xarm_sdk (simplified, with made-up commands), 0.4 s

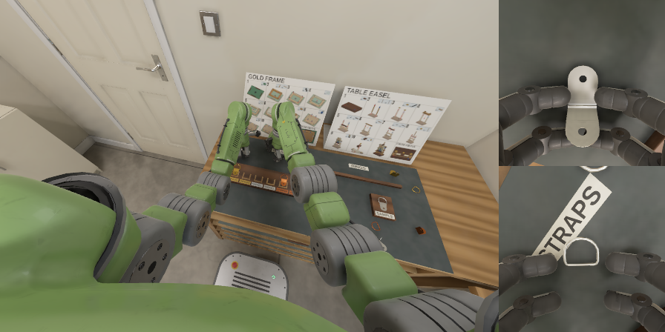R 633 22 844, 0 0 -100, -78 -63 0, 37, tips 18 -26 130, 18 26 131, -18 26 131, -18 -26 131. L 609 187 834, 0 0 -100, -91 -41 0, 18, tips 18 17 131, 18 -17 131, -18 -10 128, -18 9 128. Base. Camera 104 19 1505, 54 14 -83, 25 -97 0
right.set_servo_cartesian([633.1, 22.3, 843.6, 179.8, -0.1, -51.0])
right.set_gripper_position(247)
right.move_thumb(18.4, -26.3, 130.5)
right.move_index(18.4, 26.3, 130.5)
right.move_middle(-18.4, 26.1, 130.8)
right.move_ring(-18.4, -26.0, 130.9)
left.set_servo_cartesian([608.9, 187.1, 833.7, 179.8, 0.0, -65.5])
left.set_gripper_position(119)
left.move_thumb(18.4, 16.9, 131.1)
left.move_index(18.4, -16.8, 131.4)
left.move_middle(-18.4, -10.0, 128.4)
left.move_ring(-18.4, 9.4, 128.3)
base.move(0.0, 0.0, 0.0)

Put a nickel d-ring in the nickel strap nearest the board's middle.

right.set_servo_cartesian([632.9, 22.0, 829.5, 180.0, -0.2, -51.0])
right.set_gripper_position(178)
right.move_thumb(18.4, -21.3, 130.5)
right.move_index(18.4, 21.3, 130.5)
right.move_middle(-18.4, 21.1, 130.8)
right.move_ring(-18.4, -21.0, 130.9)
left.set_servo_cartesian([609.0, 187.0, 833.6, 179.8, 0.0, -65.6])
left.set_gripper_position(18)
left.move_thumb(18.4, 11.0, 128.1)
left.move_index(18.4, -8.8, 127.4)
left.move_middle(-18.4, -9.9, 128.4)
left.move_ring(-18.4, 9.3, 128.4)
base.move(0.0, 0.1, 0.0)
